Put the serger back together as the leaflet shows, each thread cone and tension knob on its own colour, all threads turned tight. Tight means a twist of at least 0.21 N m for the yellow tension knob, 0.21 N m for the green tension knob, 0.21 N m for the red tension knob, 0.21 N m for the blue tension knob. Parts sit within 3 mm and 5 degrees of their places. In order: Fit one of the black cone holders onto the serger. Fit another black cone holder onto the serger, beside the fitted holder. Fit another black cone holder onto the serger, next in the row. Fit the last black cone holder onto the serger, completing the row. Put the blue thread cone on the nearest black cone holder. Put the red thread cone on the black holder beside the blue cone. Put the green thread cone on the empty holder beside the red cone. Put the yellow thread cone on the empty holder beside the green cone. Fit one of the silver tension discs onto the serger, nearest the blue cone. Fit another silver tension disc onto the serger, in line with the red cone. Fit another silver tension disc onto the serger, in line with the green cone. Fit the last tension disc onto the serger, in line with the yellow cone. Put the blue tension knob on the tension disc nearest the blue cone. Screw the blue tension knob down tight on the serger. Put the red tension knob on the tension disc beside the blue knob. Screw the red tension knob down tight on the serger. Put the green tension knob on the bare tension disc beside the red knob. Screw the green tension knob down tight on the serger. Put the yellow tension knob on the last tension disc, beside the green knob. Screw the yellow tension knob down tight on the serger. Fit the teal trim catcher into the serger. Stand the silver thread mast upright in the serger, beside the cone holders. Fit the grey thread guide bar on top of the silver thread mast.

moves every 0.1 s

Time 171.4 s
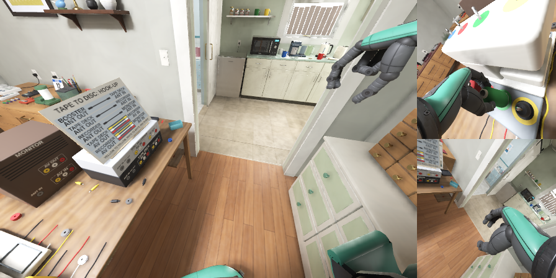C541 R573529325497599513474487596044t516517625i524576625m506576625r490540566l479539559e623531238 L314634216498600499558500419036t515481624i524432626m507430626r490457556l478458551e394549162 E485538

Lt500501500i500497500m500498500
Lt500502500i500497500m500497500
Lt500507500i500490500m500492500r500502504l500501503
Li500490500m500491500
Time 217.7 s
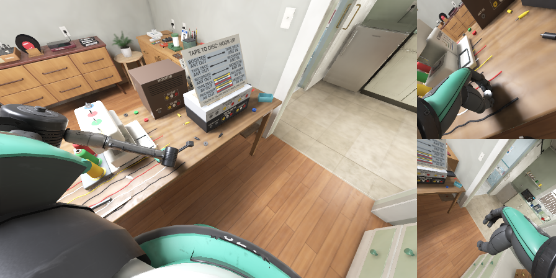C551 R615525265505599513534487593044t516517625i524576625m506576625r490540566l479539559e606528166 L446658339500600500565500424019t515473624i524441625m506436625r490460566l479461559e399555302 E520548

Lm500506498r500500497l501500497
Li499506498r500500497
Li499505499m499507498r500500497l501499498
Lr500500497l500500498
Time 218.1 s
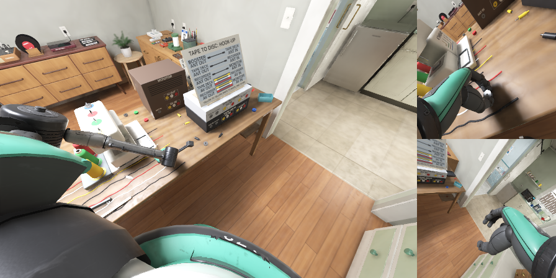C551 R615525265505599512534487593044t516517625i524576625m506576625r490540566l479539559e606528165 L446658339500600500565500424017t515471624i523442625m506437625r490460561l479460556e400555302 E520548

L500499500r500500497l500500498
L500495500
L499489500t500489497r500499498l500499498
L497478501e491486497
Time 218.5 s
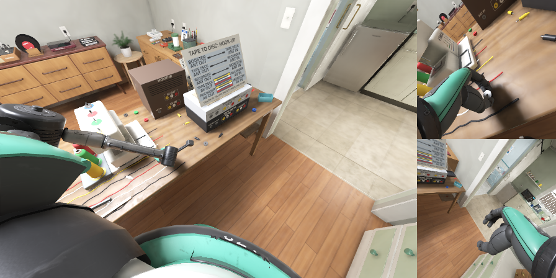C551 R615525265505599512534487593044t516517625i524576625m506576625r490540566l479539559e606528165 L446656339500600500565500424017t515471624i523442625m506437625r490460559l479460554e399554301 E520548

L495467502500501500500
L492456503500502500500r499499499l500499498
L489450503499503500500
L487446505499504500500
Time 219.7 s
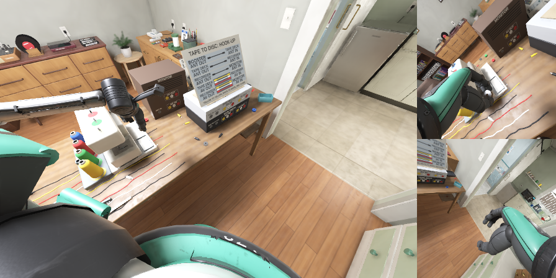C551 R615526265505599512534487593044t516517625i524576625m506576625r490540566l479539559e606528165 L431594345499600500551500414017t515471624i523442625m506437625r490458556l478459551e376532273 E520548

L467473512500510500500e491500467
L458486517500513500500e492501466
L452495520500515500500
L449499520501516500500
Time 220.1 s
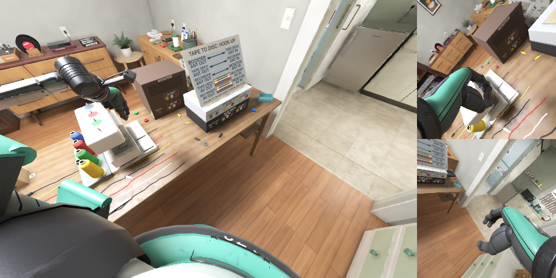C551 R615526265505599513534487593044t516517625i524576625m506576625r490540566l479539559e606528165 L414586352499600500535500406017t515471624i523442625m506437625r490458556l478459551e373532260 E520548

L448500520501516500500t499490498m500507497r500499499
L447500521501516500500
L448500521501516500500e500501498
L448500521501517500500e500505503
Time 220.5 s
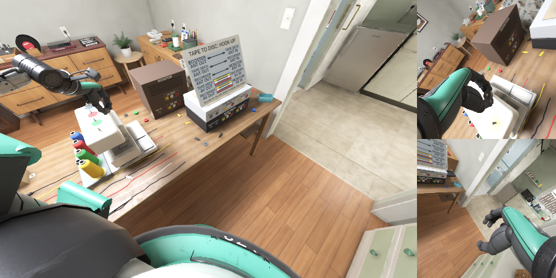C551 R615526265505599513534487593044t516517625i524576625m506576625r490540566l479539559e606528165 L392586360500600500513500401017t514472624i523443625m506437625r490457556l478459551e372532255 E520548

L449500521501517500500
L451499520501516500500
L455500518501514501500
L466499514501511501500
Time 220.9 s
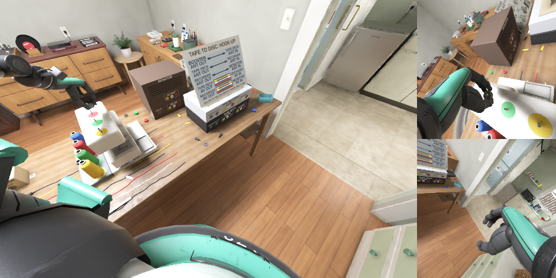C551 R615526265505599513534487593044t516517625i524576625m506576625r490540566l479539559e606528165 L372587369500600501490501401017t514472624i523443625m506437625r490457556l478459551e373533262 E520548

L477499509501508501500
L488499505
Lt501489497i500502499
hold
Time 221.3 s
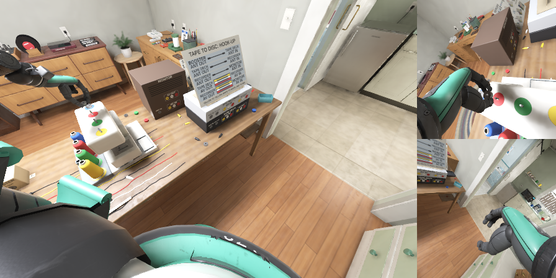C551 R615526265505599512534487593044t516517625i524576625m506576625r490540566l479539559e606528165 L365587372500600501483501401017t514472624i523443625m506437625r490457556l478459551e374534266 E520548

hold
hold
hold
L500501500
hold
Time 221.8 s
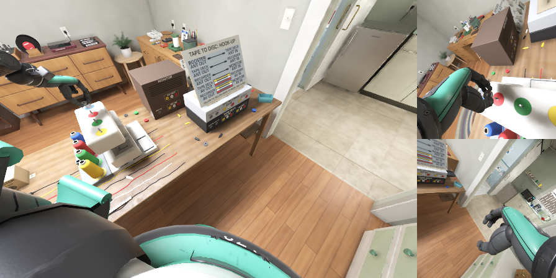C551 R615526265505599512534487593044t516517625i524576625m506576625r490540566l479539559e606528165 L365587372499600501483501401017t514471624i524442625m506437625r490457556l478459551e374534266 E520548

hold
hold
L501502499501500500500
L501505499502500501500
L500509499502500502500
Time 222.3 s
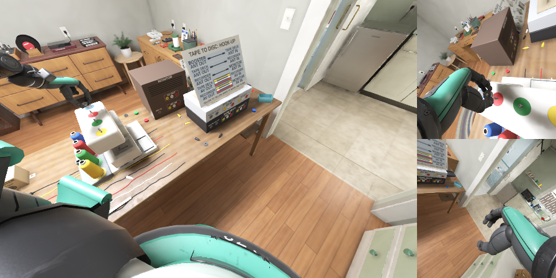C551 R615526265505599512534487593044t516517625i524576625m506576625r490540566l479539559e606528165 L365588371499600503483503401017t514471624i524442625m506437625r490457556l478459551e374534265 E520548

L500511499
L500511499
L500508500
L500504500
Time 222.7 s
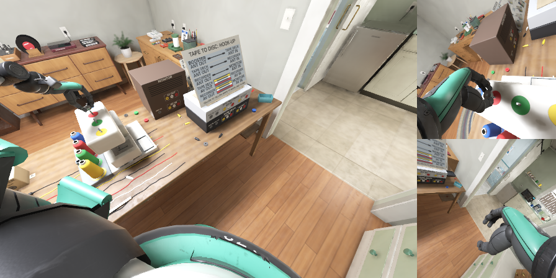C551 R615526265505599512534487593044t516517625i524576625m506576625r490540566l479539559e606528165 L365592371498600504483503402017t514471624i524442625m506437625r490457556l478459551e374534265 E520548

L500501500
L500500500
hold
hold
L500501500501500501500
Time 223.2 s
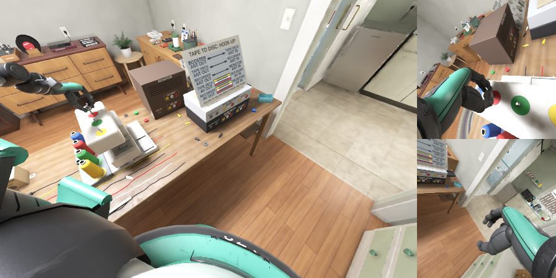C551 R615526265505599512534487593044t516517625i524576625m506576625r490540566l479539559e606528165 L365593371498600504483503402017t514471624i524442625m506437625r490457556l478459551e374534265 E520548

L500502500
L500503500500500501500
L500504500
L500507500t502490498i499503499m500508497
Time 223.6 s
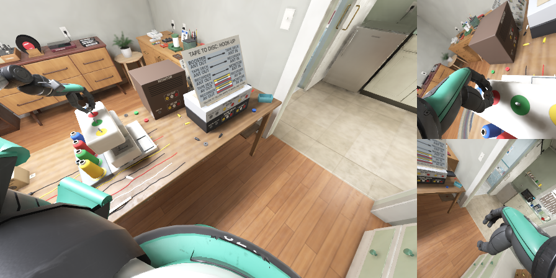C551 R615526265505599512534487593044t516517625i524576625m506576625r490540566l479539559e606528165 L365594371496600504483504402017t514471624i524442625m506437625r490457556l478459551e374534265 E520548

L500510500
L500512500
L500511500
L500509500t500489497m500507497
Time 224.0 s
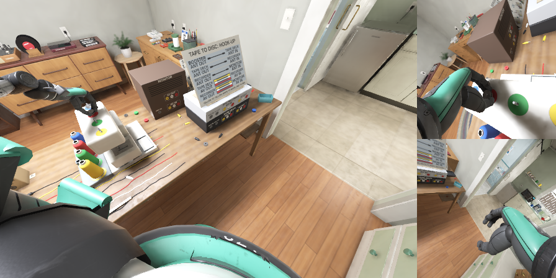C551 R615526265505599513534487593044t516517625i524576625m506576625r490540566l479539559e606528165 L365599371497600504483504402016t516472625i523443625m506438625r490457556l478459551e374534265 E520548

L500507500
hold
hold
L499503500t498490497
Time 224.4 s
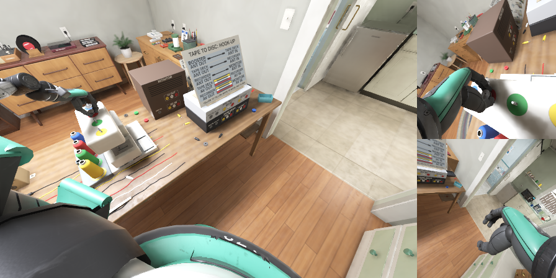C551 R615526265505599513534487593044t516517625i524576625m506576625r490540566l479539559e606528165 L365600371497600504483504402016t517471624i523443625m506437625r490457556l478459551e374534266 E520548

hold
Lt498492498i500501500m500505498
Lt500497500m500502500
Lt500501500i500499500m500499500
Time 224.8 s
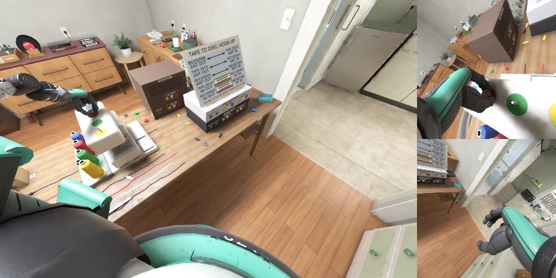C551 R615526265505599513534487593044t516517625i524576625m506576625r490540566l479539559e606528165 L365600371496600504483504402017t516472625i523443625m506437625r490457556l478459551e374534266 E520548

Lt500501500i500499500m500499500
Lt500502500i500498500m500498500
Lt500503500i500497500m500498500
Lt500507500i500492500m500495500r500501501l500501501
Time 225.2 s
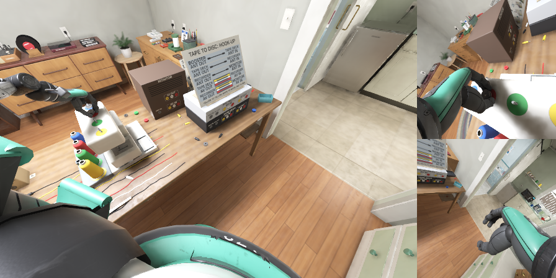C551 R615526265505599513534487593044t516517625i524576625m506576625r490540566l479539559e606528165 L365600371497600504483504402021t517473624i523440625m506434625r490457556l478459551e374534266 E520548

Lt499509500i500489500m500494500r500501502l501503503
Lt498510500i500490500r500501505l500501504
Lt498509500m500497500r500501504l500501503
Lr500501507l500500505
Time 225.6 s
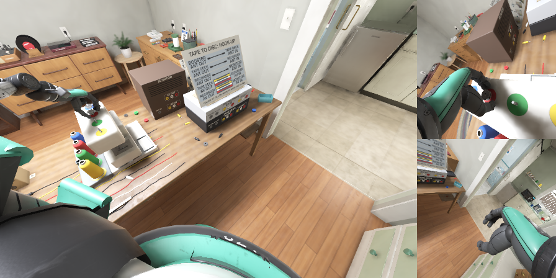C551 R615526265505599512534487593044t516517625i524576625m506576625r490540566l479539559e606528165 L365600371497600504483504402037t516481624i523429625m506428625r490459560l478461555e374534266 E520548

L500497499t498505500r500501505
L500491499t498503501r500501504l501500504
L500483500t499498501r500500502
L500478500t501495500e499502496
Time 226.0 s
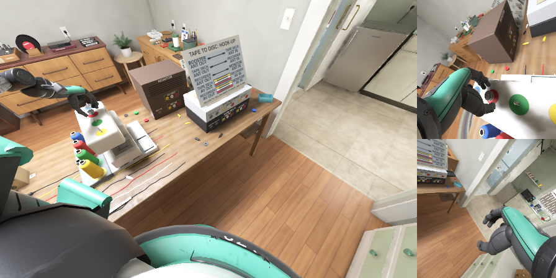C551 R615526265505599512534487593044t516517625i524576625m506576625r490540566l479539559e606528165 L365595371496600504483504402040t514483625i523428625m506428625r490460566l479461559e374534265 E520548

L500480500t501495500
L500485500t501496500
L500492500
hold
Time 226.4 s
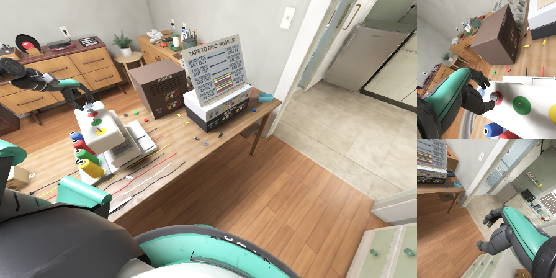C551 R615525265505599513534487593044t516517625i524576625m506576625r490540566l479539559e606528165 L365589371496600504483504402035t515478624i523428625m506428625r490460566l479461559e373534264 E520548

hold
L500502500499500499500
L499506501498500499500
L498510501498500498500
L498512501497500498500
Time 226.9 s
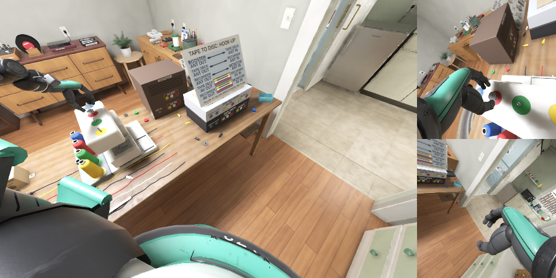C551 R615525265505599513534487593044t516517625i524576625m506576625r490540566l479539559e606528165 L365592371498600502483502402035t515478624i523428625m506428625r490460566l479461559e374534265 E520548

L498511500498500498500
L499510500
L499507500
L500504500
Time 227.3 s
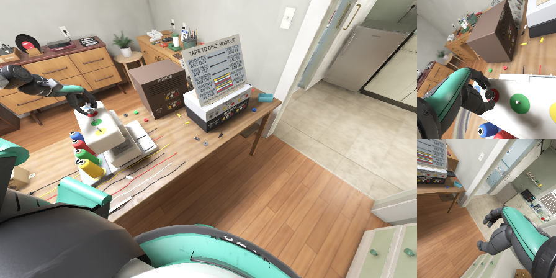C551 R615525265505599512534487593044t516517625i524576625m506576625r490540566l479539559e606528165 L364596371500600500483500401035t515478624i523428625m506428625r490460566l479461559e374534267 E520548

hold
hold
L500500500t500497500i500501500m500502500
Lt500495500i500503500m500505500
Lt500495500
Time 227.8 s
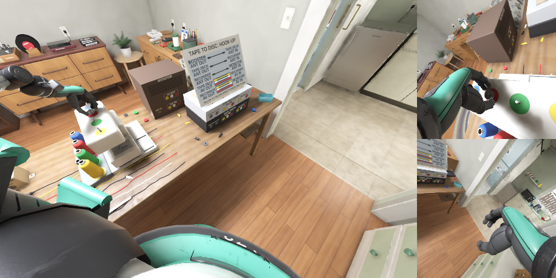C551 R615525265505599512534487593044t516517625i524576625m506576625r490540566l479539559e606528165 L364597371500600500483500401031t515476624i523430625m506430625r490460566l479461559e374534267 E520548

Lt500495500i500503500m500505500
Lt500495500i500503500m500505500
Lt500501500i500503501m500505500
Li500503500m500505500
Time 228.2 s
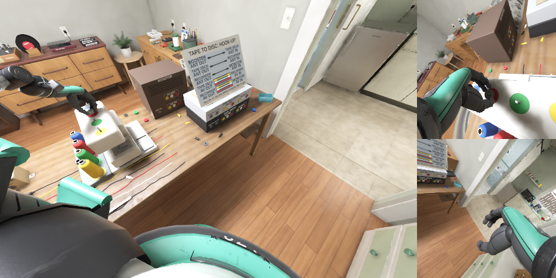C551 R615525265505599513534487593044t516517625i524576625m506576625r490540566l479539559e606528165 L364597371500600500483500401024t515473625i523434626m506436626r490460566l479461559e374534267 E520548

Li500504500m500499500
Li500505500
hold
Lt500499500i500505500
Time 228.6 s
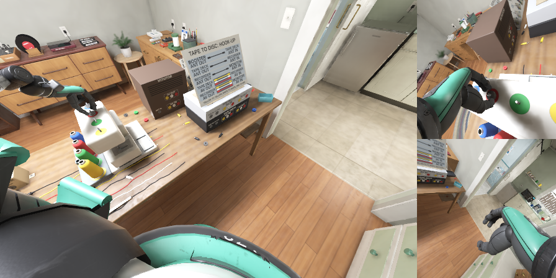C551 R615525265505599512534487593044t516517625i524576625m506576625r490540566l479539559e606528165 L364597371500600500483500401023t515474625i523438626m506435626r490460566l479461559e374534267 E520548

Li500505500
Li500505500m500501500
Li500505500
Li500506500
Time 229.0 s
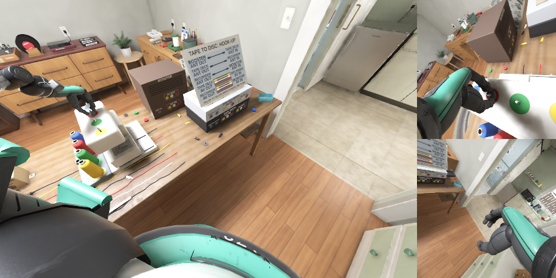C551 R615525265505599512534487593044t516517625i524576625m506576625r490540566l479539559e606528165 L364597371500600500483500401019t515474625i524445626m506436626r490460566l479461559e374534267 E520548

Lt500498500
Lt500493499i500502499m500503499r500500499
Lt500496500i500502500m500503500r499500500
Lt500494500i500501500m500505500
